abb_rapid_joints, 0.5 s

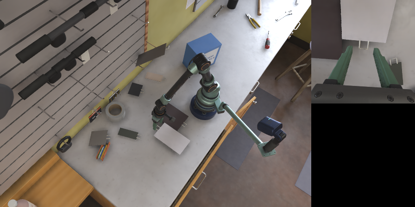R joints -13 19 126 35 66, 329 77 66, 0 0 -100, 80 61 0, 47. Camera 598 712 1448, -18 -48 -86, -96 26 6
MoveAbsJ [-13.1,18.5,126.5,34.8,65.9], vmax, fine, tool0;
g_MoveTo 47.0;

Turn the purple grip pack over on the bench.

MoveAbsJ [-13.4,25.6,126.4,27.4,65.4], vmax, fine, tool0;
